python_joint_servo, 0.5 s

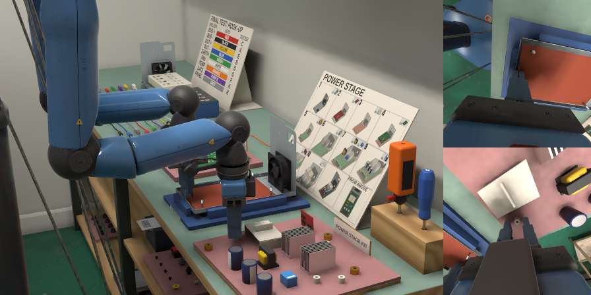R joints -3 -12 109 0 -96 22, 359 -204 46, 0 0 -100, -34 -94 0, 26. L joints -40 -6 104 0 -98 -50, 325 12 55, 0 0 -100, 100 0 0, 0. Torso joints 729. Base. Camera -138 -1462 704, 33 88 -33, 93 -36 -3
right.servo_j([-0.044, -0.215, 1.898, -0.004, -1.681, 0.392])
right.gripper.move(0.026)
left.servo_j([-0.690, -0.104, 1.820, 0.003, -1.718, -0.879])
left.gripper.move(0.000)
torso.move(0.729)
base.move(0.000, 0.000, 0.000)

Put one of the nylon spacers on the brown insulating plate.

right.servo_j([-0.034, -0.209, 1.844, 0.005, -1.636, 0.383])
right.gripper.move(0.007)
left.servo_j([-0.690, -0.103, 1.813, 0.004, -1.711, -0.880])
left.gripper.move(0.012)
